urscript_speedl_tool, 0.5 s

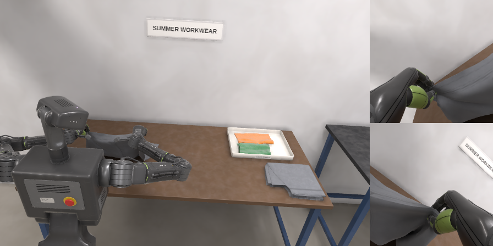R -237 933 1350, -1 83 56, -2 -56 83, 0, tips 15 46 120, 16 61 125, 3 58 124, -13 54 121, -28 56 109. L -551 941 1371, 4 84 55, -4 55 -83, 0, tips 20 -50 120, 22 -60 127, 4 -50 123, -12 -50 121, -27 -52 110. Base. Camera 1154, 2 52 85, 100 -5 0

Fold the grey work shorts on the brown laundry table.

speedl(in_tool([0.002, -0.119, 0.020, 0.03, -0.04, 0.05]), a=5) # right
rq_move(255) # right
set_thumb([0.000, 0.000, 0.000]) # right
set_index([0.002, -0.002, -0.002]) # right
set_middle([0.000, 0.000, 0.000]) # right
set_ring([0.000, 0.000, 0.000]) # right
set_little([0.000, -0.003, 0.000]) # right
speedl(in_tool([0.005, 0.116, 0.014, -0.03, -0.01, 0.01]), a=5) # left
rq_move(255) # left
set_thumb([0.000, 0.000, 0.000]) # left
set_index([0.000, 0.000, 0.000]) # left
set_middle([0.000, 0.000, 0.000]) # left
set_ring([0.000, 0.000, 0.000]) # left
set_little([0.000, 0.000, 0.000]) # left
set_base([0.000, 0.000, 0.000])
